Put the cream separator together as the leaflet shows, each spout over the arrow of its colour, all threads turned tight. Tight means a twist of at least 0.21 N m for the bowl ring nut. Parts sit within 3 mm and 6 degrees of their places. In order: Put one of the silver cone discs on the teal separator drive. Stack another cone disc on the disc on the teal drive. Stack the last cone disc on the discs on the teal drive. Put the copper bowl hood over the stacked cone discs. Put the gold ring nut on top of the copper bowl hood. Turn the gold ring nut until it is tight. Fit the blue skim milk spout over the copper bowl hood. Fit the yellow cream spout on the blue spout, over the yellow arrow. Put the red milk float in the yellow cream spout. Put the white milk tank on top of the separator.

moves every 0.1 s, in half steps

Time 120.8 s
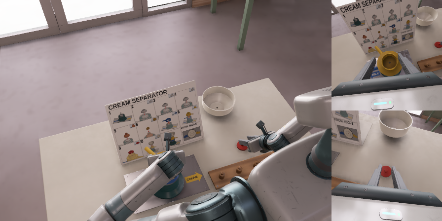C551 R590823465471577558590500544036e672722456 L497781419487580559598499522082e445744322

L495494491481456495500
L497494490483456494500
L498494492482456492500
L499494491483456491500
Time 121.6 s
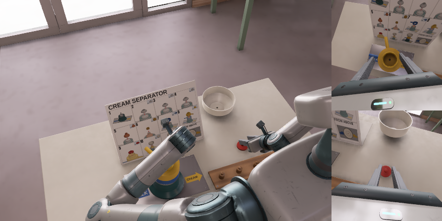C551 R590823465471577558590500544036e672722456 L496780417473591531574499567092e455749344

L499492494487456487500e470432564
L501492495486456485500e477442551
L504494495488456484500e487458540
L507494496490458483500e493468532
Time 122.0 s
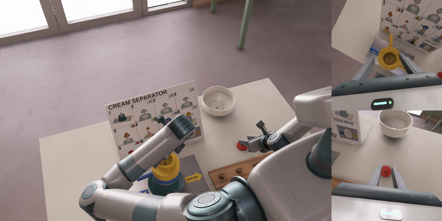C551 R590822466471577558590500544036e672722456 L496779417474595517554500584092e451739353

L507498496490458483500e493474523
L506498499492456482500e491474519
L507500500493456481500e489474513
L507502500495456480500e486474508
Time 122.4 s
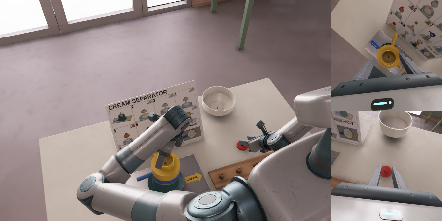C551 R590823465471577558590500544036e672722456 L497779417481598506532500595092e450735357

L507502500495458480500e483474503
L509504499498458480500e481474500
L507504500498458480500e479472496
L507504500499460482500e479474492
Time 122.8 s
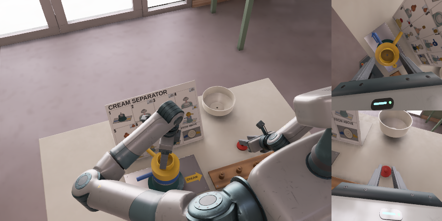C551 R590823465471577558590500544036e672722456 L499780417492600501507500600092e447730357

L505502501500466484500e482476492
L504502500500474488500
L503500498500484493500e492490495
hold
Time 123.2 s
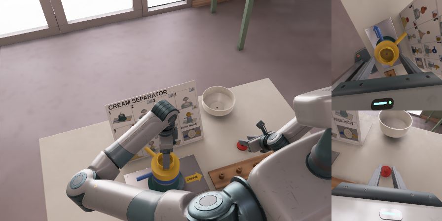C551 R590822465471577558590500544036e672722456 L499781417499600499490500600092e444727355

L502498499
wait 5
L499500498
hold
hold
hold
